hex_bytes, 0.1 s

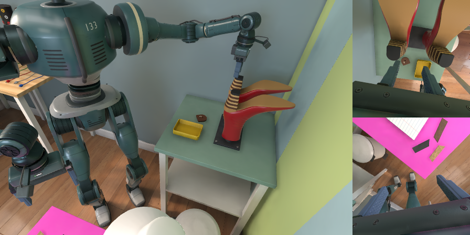R -335 531 299, 0 100 0, -84 0 -54, 110. L 288 397 806, 0 100 0, -42 0 -91, 50. Base. Camera 731, 2 64 77, 100 -3 0

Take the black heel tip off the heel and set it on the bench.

8008008008008008000008407787E28127F67DE8C6800800800
